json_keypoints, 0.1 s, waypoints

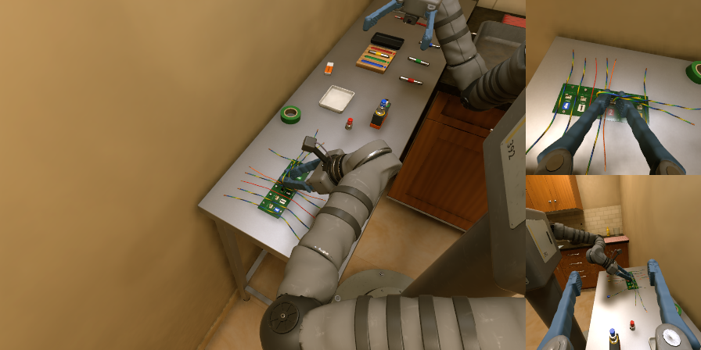R 318 -348 1137, 27 96 -7, 96 -27 5, 124. L 483 -53 888, 71 -17 -68, -23 -97 0, 9. Camera 364 403 1539, 23 -55 -80, -94 -33 -4
{"right": {"points": [285.7, -463.1, 1145.5, 248.7, -328.7, 1133.8, 387.3, -367.0, 1140.5]}, "left": {"points": [397.8, -32.7, 969.8, 479.8, -67.2, 888.0, 486.5, -38.7, 887.9]}}

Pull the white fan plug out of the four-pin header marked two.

{"right": {"points": [285.7, -463.2, 1145.5, 248.6, -328.7, 1133.8, 387.3, -367.0, 1140.5]}, "left": {"points": [397.0, -32.1, 974.9, 480.8, -62.6, 894.0, 485.4, -43.1, 893.9]}}
